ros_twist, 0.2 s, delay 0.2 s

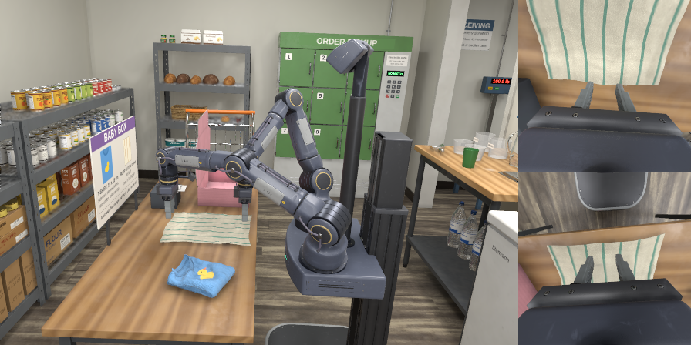R 338 -61 62, 0 0 -100, -3 100 0, 41. L 625 -54 62, 0 0 -100, -2 100 0, 41. Base. Camera 251 1308 666, 3 -95 -30, -100 -4 4

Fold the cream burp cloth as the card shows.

right_twist: {linear: {x: -0.001, y: -0.003, z: -0.024}, angular: {x: 0.00, y: 0.00, z: 0.00}}
right_gripper: {position: 0.041}
left_twist: {linear: {x: 0.002, y: 0.002, z: -0.024}, angular: {x: 0.00, y: 0.00, z: 0.00}}
left_gripper: {position: 0.041}
cmd_vel: {linear: {x: 0.000, y: 0.000}, angular: {z: 0.00}}
